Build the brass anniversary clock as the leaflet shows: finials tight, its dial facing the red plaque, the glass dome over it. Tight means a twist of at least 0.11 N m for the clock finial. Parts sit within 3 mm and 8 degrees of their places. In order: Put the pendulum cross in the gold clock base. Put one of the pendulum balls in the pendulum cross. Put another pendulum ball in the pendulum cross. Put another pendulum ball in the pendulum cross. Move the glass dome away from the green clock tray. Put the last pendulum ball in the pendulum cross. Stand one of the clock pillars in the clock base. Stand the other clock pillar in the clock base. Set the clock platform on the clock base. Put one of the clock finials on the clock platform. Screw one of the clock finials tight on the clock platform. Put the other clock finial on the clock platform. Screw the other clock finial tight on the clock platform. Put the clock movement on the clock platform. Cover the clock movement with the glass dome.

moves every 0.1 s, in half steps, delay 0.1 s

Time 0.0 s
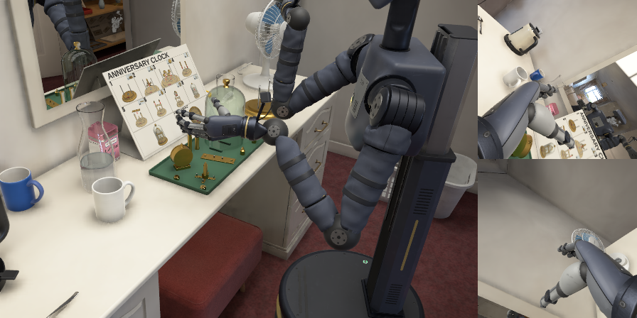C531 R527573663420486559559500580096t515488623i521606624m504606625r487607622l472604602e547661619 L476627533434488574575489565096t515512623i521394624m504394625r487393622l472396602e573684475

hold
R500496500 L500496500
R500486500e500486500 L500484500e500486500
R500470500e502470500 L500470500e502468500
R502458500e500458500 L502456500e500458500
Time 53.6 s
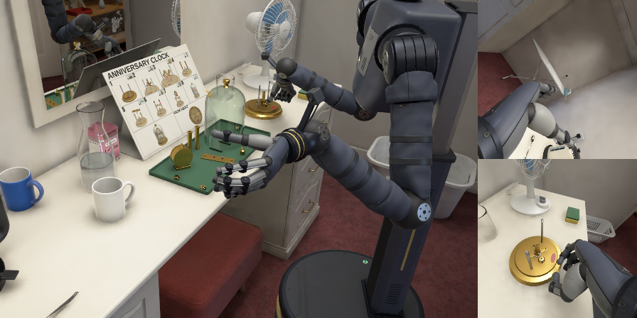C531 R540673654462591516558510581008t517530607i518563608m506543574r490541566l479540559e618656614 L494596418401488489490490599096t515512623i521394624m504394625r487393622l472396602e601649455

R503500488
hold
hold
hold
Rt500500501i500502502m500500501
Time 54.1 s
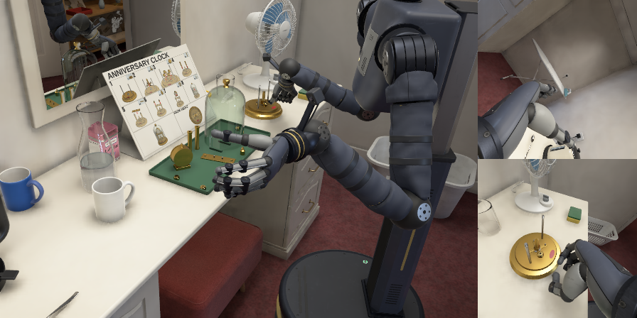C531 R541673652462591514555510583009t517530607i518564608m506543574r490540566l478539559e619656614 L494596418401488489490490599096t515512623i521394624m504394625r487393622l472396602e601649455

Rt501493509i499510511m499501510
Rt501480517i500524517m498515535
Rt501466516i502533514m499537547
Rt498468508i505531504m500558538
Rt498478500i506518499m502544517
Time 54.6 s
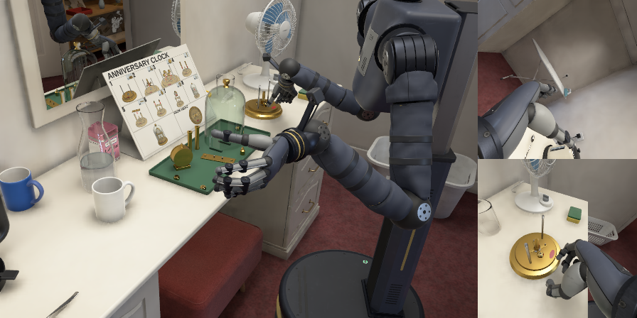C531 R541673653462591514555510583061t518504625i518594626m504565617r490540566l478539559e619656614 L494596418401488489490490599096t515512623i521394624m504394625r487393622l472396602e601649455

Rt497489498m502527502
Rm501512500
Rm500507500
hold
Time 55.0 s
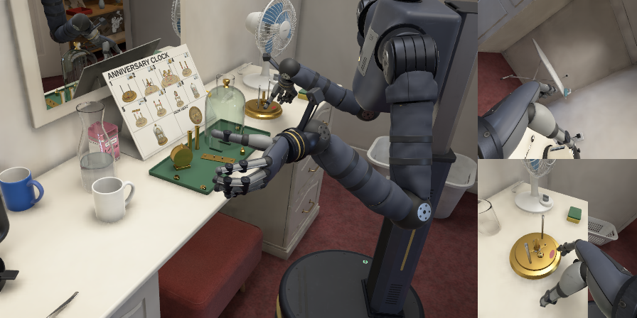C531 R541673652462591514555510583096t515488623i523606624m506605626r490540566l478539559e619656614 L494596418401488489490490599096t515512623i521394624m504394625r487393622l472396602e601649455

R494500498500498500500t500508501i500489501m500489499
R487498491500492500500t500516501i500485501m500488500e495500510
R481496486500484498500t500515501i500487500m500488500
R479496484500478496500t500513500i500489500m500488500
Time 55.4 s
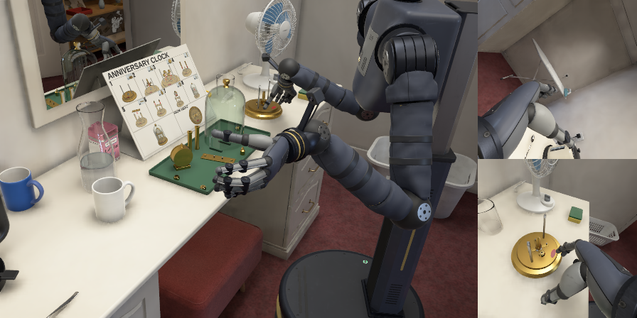C531 R539672651462591513552510585080t515499624i523593625m506596625r490540566l478539559e618656616 L494596418401488489490490599096t515512623i521394624m504394625r487393622l472396602e601649455

R479496484500472496500t500513500i500488500m500488500
R477494482500468496500t500514500i500487500m500488500
R477494482500464496500t500513500i500488500m500488500
R477496482500462496500t500510500i500488500m500488500e505492533
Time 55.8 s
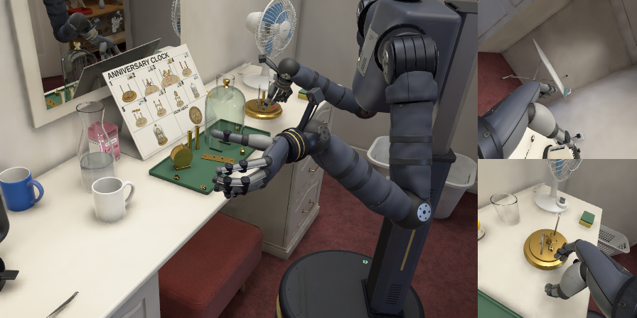C531 R534671647463593505533508594050t515515624i523579625m506581625r490540566l478539559e619656620 L494596418401488489490490599096t515512623i521394624m504394625r487393622l472396602e601649455

R481496484501464494500t500509500i500488500m500488500e507492537
R481496486501464494500t500509500i500495500m500489500
R479496484502464496500t500503500i500495500m500495500
R479496484502464496500t500503500m500496500
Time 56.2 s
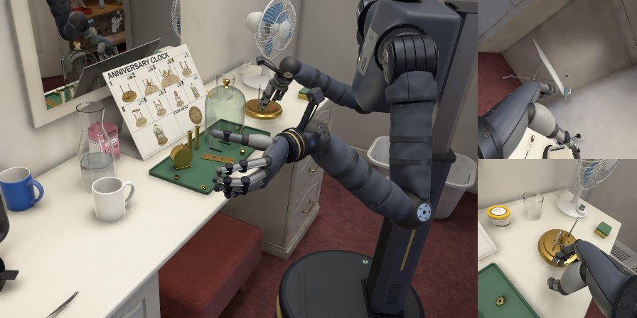C531 R530671643467594496506507600026t515526624i523567625m506567625r490540566l478539559e619654627 L494596418401488489490490599096t515512623i521394624m504394625r487393622l472396602e601649455

R481496484502464496500m500498499l501500500
R481498486502462496500t500509498i500496499m500495498r500500498l501500499
R481500486502462496500t500502500i500499500m500499500r501500500l501500500e503486538
R481500486502464496500i500501500m500501501r500500501e501484538
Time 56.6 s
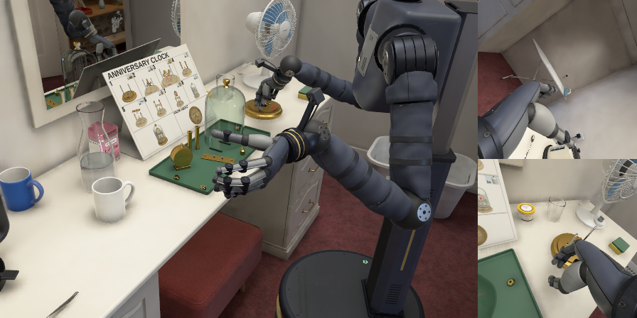C531 R525670639473595488475505597016t515531624i523563625m506563624r490540565l479539559e620651634 L494596418401488489490490599096t515512623i521394624m504394625r487393622l472396602e601649455

R481500486502464498500r500500501e499484536
R479500484504464498500
R479502484504464498500
R479502484504464498500
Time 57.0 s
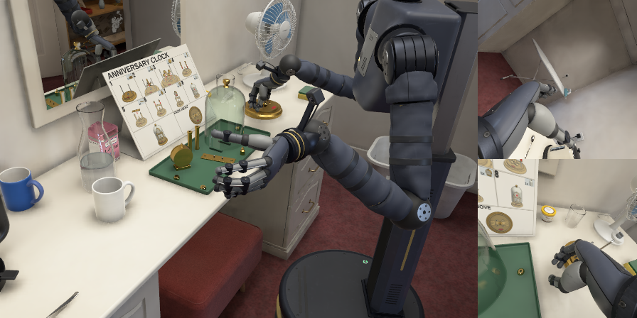C531 R521671636479596484450503586021t515529624i523565625m506565625r490540566l479539559e619648641 L494596418401488489490490599096t515512623i521394624m504394625r487393622l472396602e601649455

R479504484504464498500
R477506484504462498500
R475508484504464498500
R475508482504466498500
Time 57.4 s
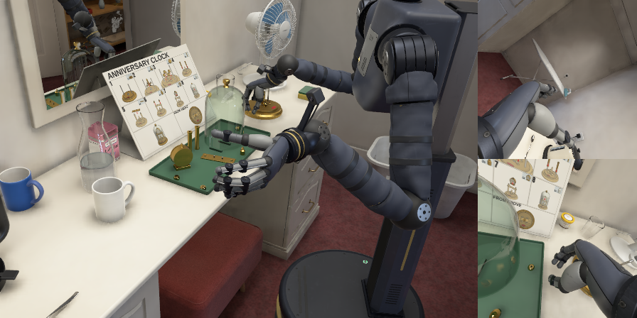C531 R516672632485597483428501570021t515529624i523565625m506565625r490540566l479539559e616645648 L494596418401488489490490599096t515512623i521394624m504394625r487393622l472396602e601649455

R475508482504468498500
R475508484504472500500
R477514484502480500500
R475522484500490500500
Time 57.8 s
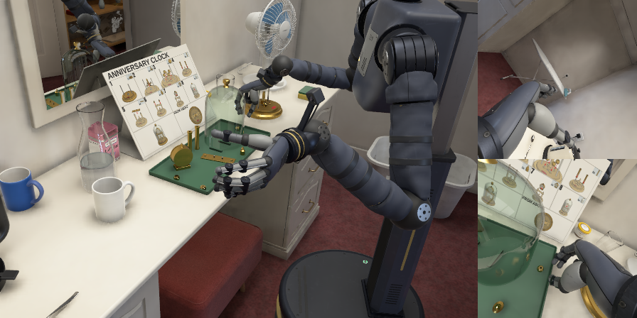C531 R512674629489598483416500555021t515529624i523565625m506565625r490540566l479539559e612644651 L494596418401488489490490599096t515512623i521394624m504394625r487393622l472396602e601649455

R481522488
R490512495
R498504498
hold
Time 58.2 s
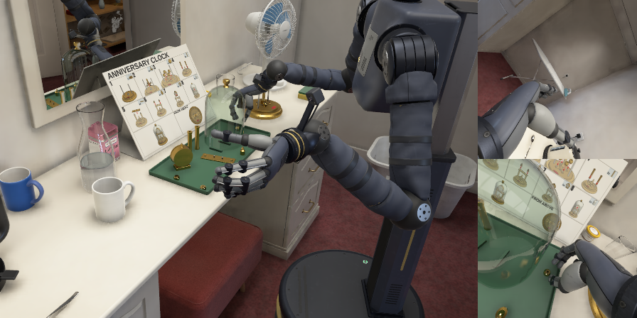C531 R508677627490598483415500552021t515529624i523565625m506565625r490540566l479539559e610645649 L494596418401488489490490599096t515512623i521394624m504394625r487393622l472396602e601649455

hold
R498512498500500502500
R496526496e504502496
R497532494
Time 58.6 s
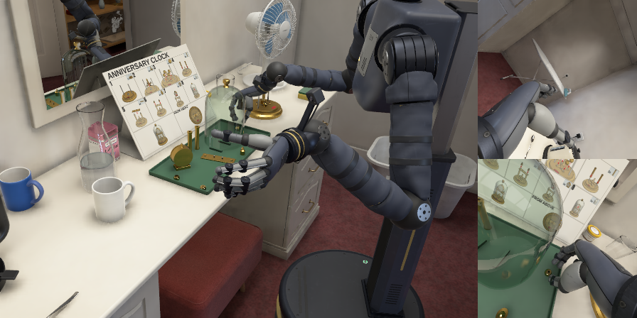C531 R508681626489598482415500552021t515529624i523565625m506565625r490540566l479539559e610645649 L494596418401488489490490599096t515512623i521394624m504394625r487393622l472396602e601649455

R496530496
R498524496
R498516496
R500510498
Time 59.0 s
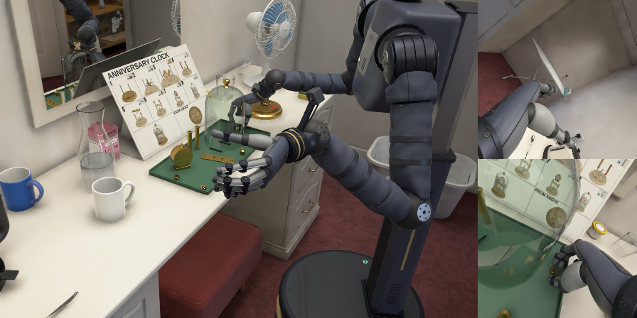C531 R507685625489598482415500552021t515529624i523565625m506565625r490540566l479539559e611646647 L494596418401488489490490599096t515512623i521394624m504394625r487393622l472396602e601649455

R500504500
R500504500
Rt500505500i500496500m500496500
Rt500506500i500495500m500496500
Ri500495500m500496500
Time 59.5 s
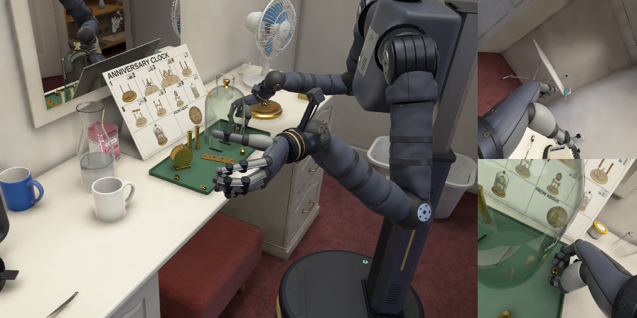C531 R507686625488598483415499552015t515532625i523562625m506563625r490540566l479539559e611646647 L494596418401488489490490599096t515512623i521394624m504394625r487393622l472396602e601649455

Rt500505500i500495500m500495500
Rt500503500i500495500m500495500
Rt500500499i500499500m500495500
Rt500504499i500498499m500498499
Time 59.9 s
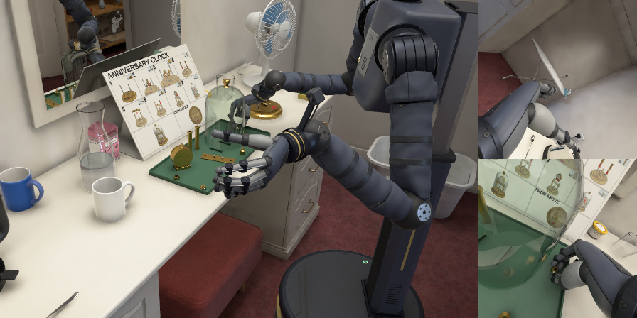C531 R507686626488598483415499552011t515534625i524559626m506561626r490540566l479539559e611646647 L494596418401488489490490599096t515512623i521394624m504394625r487393622l472396602e601649455

Rt501509497i499497498m500497498r500500498l500500499
Rt501511497i499496499m499496498r500500497l500500497
Ri499496499r500500497
R502502500r500500497
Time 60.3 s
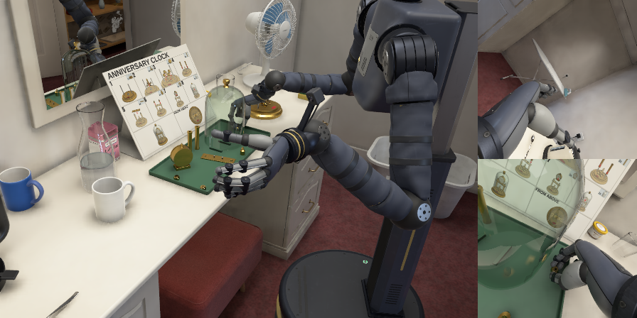C531 R507686625488598483415499552009t515536624i524559625m506561625r490540564l479539557e611646647 L494596418401488489490490599096t515512623i521394624m504394625r487393622l472396602e601649455

R502500500i499495498m500495498r500500497l501501498
R500498500t501508498r500500497l501501498
R500490500
R500482500r500500497l500500498
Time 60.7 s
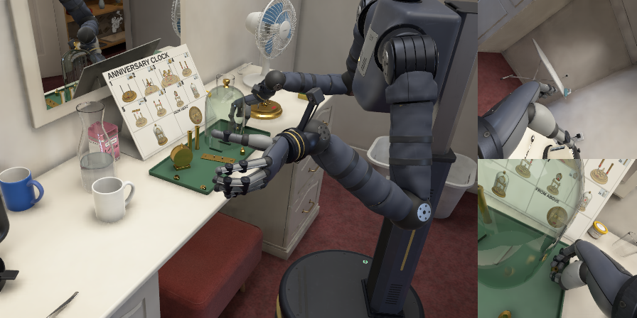C531 R507685625489598482415500552007t515537624i523558625m506560625r490540561l479540555e610646647 L494596418401488489490490599096t515512623i521394624m504394625r487393622l472396602e601649455

R500478500t500505498i500497499m500497499l500500498
R500478500t500504499i500498500r500501498
R500486500l500501499
R500494500i499498499r500502499
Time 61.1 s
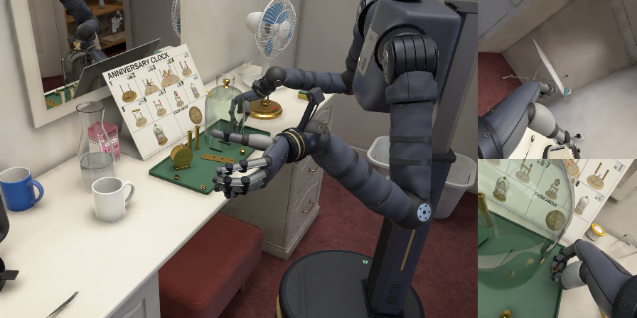C531 R507681625489598482415500552007t515537624i524557625m506560625r490540558l479540553e610646648 L494596418401488489490490599096t515512623i521394624m504394625r487393622l472396602e601649455

hold
hold
R507484511
R514468521500502500500
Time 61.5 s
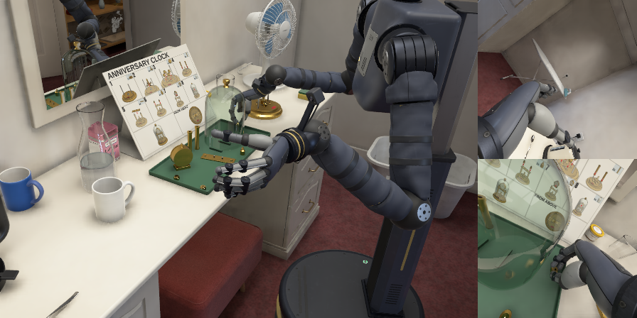C531 R507680625489598482415500552007t515537624i523557625m506560625r490542558l479541552e610645648 L494596418401488489490490599096t515512623i521394624m504394625r487393622l472396602e601649455

R525462532500508500500
R533462539500516500500
R535462541502526500500
R533462537502534498500t501505498e514498499
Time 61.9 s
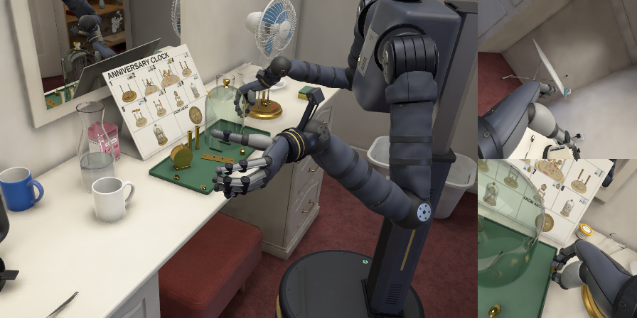C531 R514671634486598484422499562007t515537624i523557625m506560625r490542558l479541552e615643651 L494596418401488489490490599096t515512623i521394624m504394625r487393622l472396602e601649455

R530464531502536498500t501506498i500497500e504504494
R528466528502536498500t501507497i499497499m500496498r499501499l500500499
R528468524500538498500i499496499
R526466522502538498500t500506498
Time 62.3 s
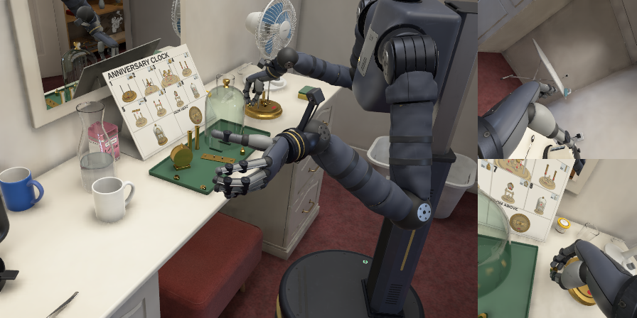C531 R520664640484598489438499579006t515538624i524557625m506560625r490542557l478541552e616644649 L494596418401488489490490599096t515512623i521394624m504394625r487393622l472396602e601649455

R524468520502538498500r500501499
R524470522502538496500
R524472522500538496500
R524472522500536498500
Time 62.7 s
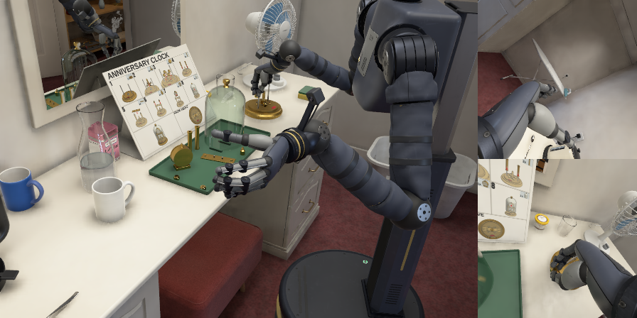C531 R526657646483598495466499594006t515537624i523557625m506560625r490543556l478541551e612647645 L494596418401488489490490599096t515512623i521394624m504394625r487393622l472396602e601649455

R520476520502532498500e476512480
R518480520502530498500e471538419
R518486522500530498500e465554369
R524490524500532496500e459542368
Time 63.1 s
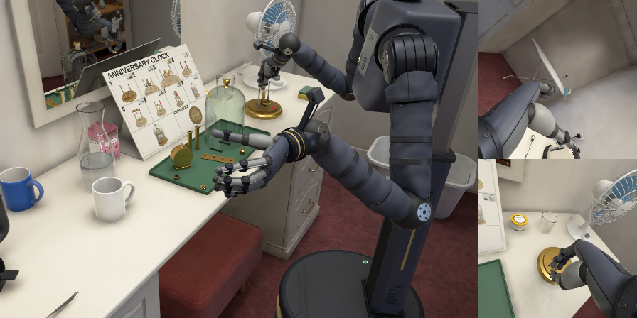C531 R530653650482598499486499599006t514537624i523557625m506560625r490543556l478541551e606654630 L494596418401488489490490599096t515512623i521394624m504394625r487393622l472396602e601649455

R528496530502536496500e462522398
R527506534502538496500e472510433
R525516538502538496500e481504462
R521524538500536498500
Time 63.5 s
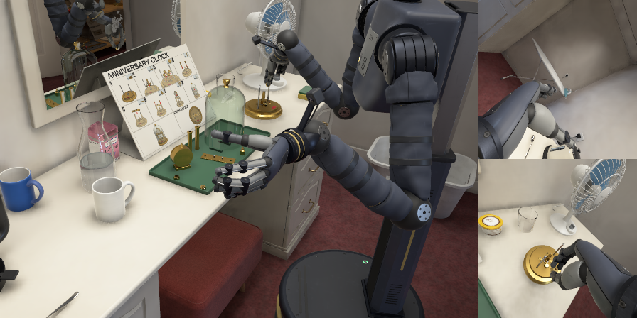C531 R536652656485599503513499599006t514537624i523557625m506560625r490543556l478541551e599657614 L494596418401488489490490599096t515512623i521394624m504394625r487393622l472396602e601649455

R517530538500536498500t501504499i500498499m500497498
R515538537502538498500r500499500
R513546537502534498500r500499501l500500501
R509550539500526498500m500497499
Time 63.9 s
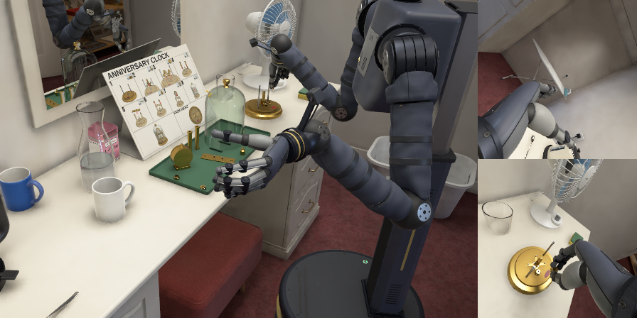C531 R540661666488599508542498591006t515537624i524557625m506560624r490542557l478541551e598657611 L494596418401488489490490599096t515512623i521394624m504394625r487393622l472396602e601649455

R503546538500518498500
R495536536t501505499
R489530531500502500500t501506498e498498518
R491528517e508500521
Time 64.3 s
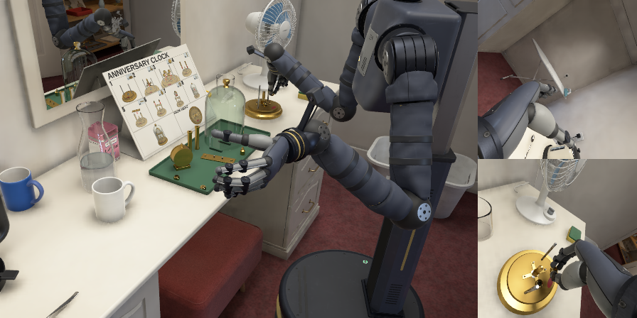C531 R539670674490599508549498587006t515537624i524557625m506560625r490542557l478541552e597657613 L494596418401488489490490599096t515512623i521394624m504394625r487393622l472396602e601649455

R498524506t501504499e513500509
R500514500l501500500e508500501
hold
hold
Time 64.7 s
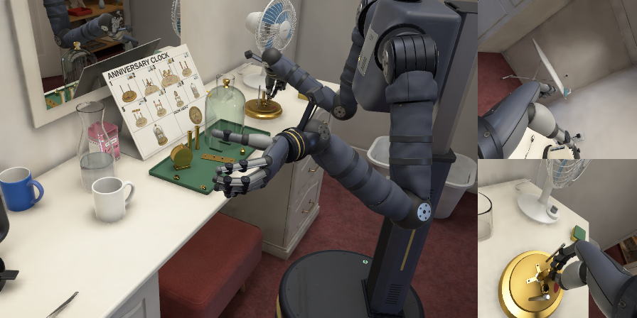C531 R539673674490599508549498587006t515537624i524557625m506560625r490542557l478541552e598657614 L494596418401488489490490599096t515512623i521394624m504394625r487393622l472396602e601649455

hold
hold
R500504500498500496500
R500508500499500492500
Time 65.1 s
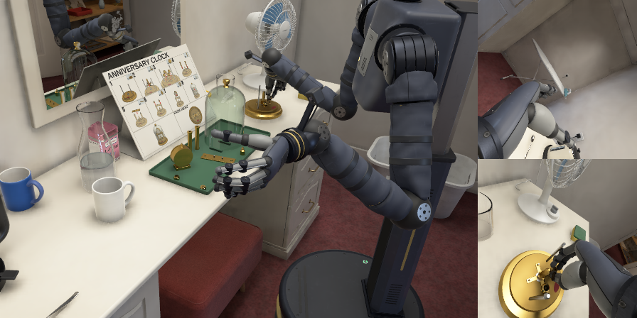C531 R539674674491599508549498587006t515537624i524557625m506560625r490542557l479541552e598657614 L494596418401488489490490599096t515512623i521394624m504394625r487393622l472396602e601649455

R500510500
R500510500
R500508498
R500508498
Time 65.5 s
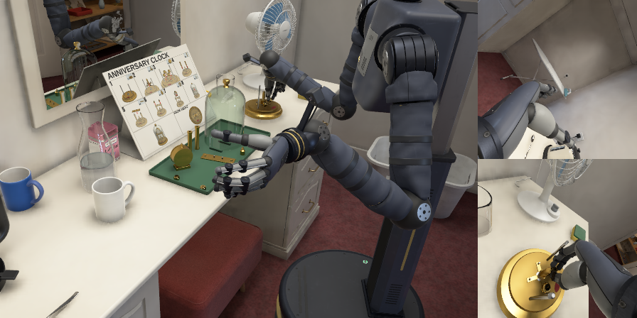C531 R539676674493599508549497587006t515537624i524557625m506560625r490542557l479541552e598657614 L494596418401488489490490599096t515512623i521394624m504394625r487393622l472396602e601649455

R500508500
R500508500
hold
hold
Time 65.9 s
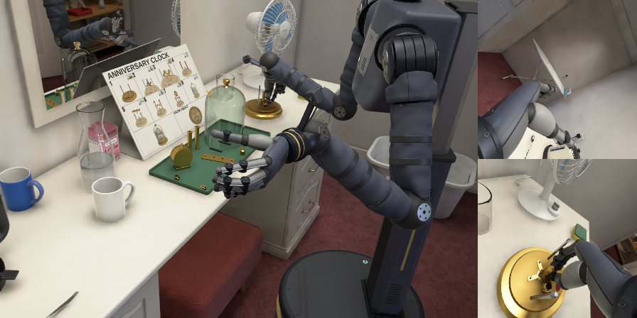C531 R539677674493599507549497587006t515537624i524557625m506560625r490542557l479541552e598657614 L494596418401488489490490599096t515512623i521394624m504394625r487393622l472396602e601649455

Rl500500501
Rt500502500i500499500m500499500
Rt500499500i500501500m500501500l500500499
Rt500498500i500502500m500502500l500500499
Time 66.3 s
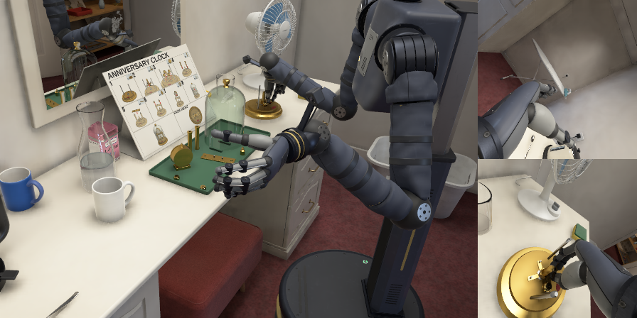C531 R539677674493599507549497587008t515536624i524558625m506560625r490542557l478541552e598657614 L494596418401488489490490599096t515512623i521394624m504394625r487393622l472396602e601649455

hold
hold
Rm500499500
R502492494t500498500i500501500m500499500r500500502l500500501
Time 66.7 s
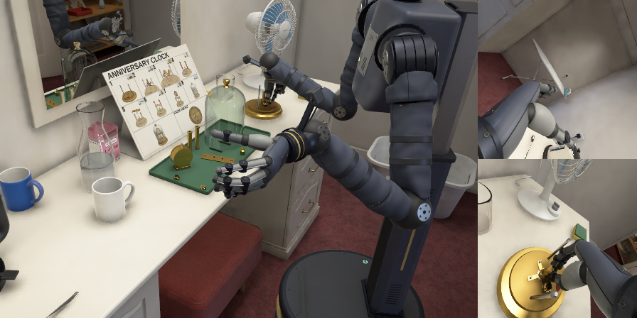C531 R539677674493599507549497587010t515535624i524559625m506561625r490542557l478541552e598657614 L494596418401488489490490599096t515512623i521394624m504394625r487393622l472396602e601649455

R505480486l500500503
R510470477i500501500r500497504l500499503
R513464469t500497500i500503500m500502500r500498504l500500503
R508462455500494500500t500496500i500505500m500504500r500498504l501498503
